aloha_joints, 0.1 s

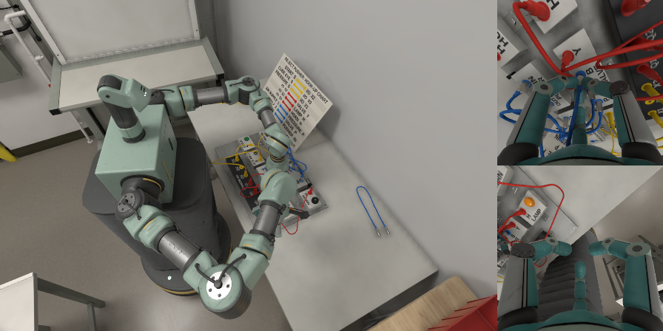R joints 112 49 -99 114 -110 111 -9, 439 -235 206, 0 0 -100, -80 -60 0, 29, tips 0 -23 133, 20 11 132, -19 11 133. L joints 89 16 -94 94 -125 102 -115, 503 21 68, 4 -1 -100, -94 -33 -3, 7, tips 0 11 144, 10 -6 145, -9 -7 144. Torso joints 325. Base. Camera 328 -582 1044, 5 57 -82, 100 -9 0
[1.550, 0.280, -1.642, 1.633, -2.190, 1.780, -2.006, 0.05, 0.000, 0.011, 0.144, 0.010, -0.006, 0.145, -0.009, -0.007, 0.144, 1.949, 0.850, -1.726, 1.988, -1.926, 1.936, -0.151, 0.21, 0.000, -0.023, 0.133, 0.020, 0.011, 0.132, -0.019, 0.011, 0.133, 0.325, 0.000, 0.000, 0.000]

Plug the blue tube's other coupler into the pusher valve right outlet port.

[1.541, 0.281, -1.646, 1.630, -2.194, 1.772, -2.005, 0.15, 0.000, -0.013, 0.129, -0.020, 0.011, 0.119, 0.018, 0.011, 0.120, 1.949, 0.850, -1.726, 1.988, -1.926, 1.936, -0.151, 0.20, 0.000, -0.023, 0.133, 0.019, 0.011, 0.132, -0.019, 0.011, 0.133, 0.325, 0.000, 0.000, 0.000]
